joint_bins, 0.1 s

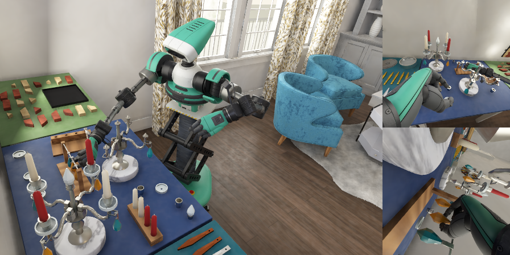R joints 70 9 -52 51 16 -22 -45, 818 -58 96, 88 -31 -35, 34 94 0, 6, tips 15 31 124, 16 60 125, 6 44 69, -10 41 61, -21 40 55. L joints 104 71 -67 70 126 -81 8, 551 371 342, -13 -68 -72, -98 19 0, 14, tips 15 -26 124, 16 -68 126, 6 -43 74, -10 -40 66, -21 -39 59. Torso joints 201. Base. Camera 1327 809 891, -73 -43 -52, -55 83 9

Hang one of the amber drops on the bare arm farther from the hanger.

126 129 129 133 125 125 130 0 128 129 128 128 128 128 128 128 127 128 128 128 128 128 128 128 128 128 128 128 128 128 40 128 128 128 128 128 128 128 128 128 128 128 128 128 128 128 128 128 128 128
